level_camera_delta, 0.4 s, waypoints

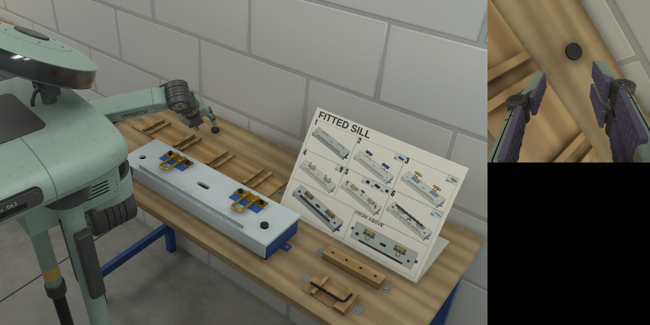R -125 886 1449, 22 74 63, 88 -43 19, 48. Base. Camera 976, 0 59 81, 100 -1 0

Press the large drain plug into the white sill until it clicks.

R518519551452500517500 B500500500
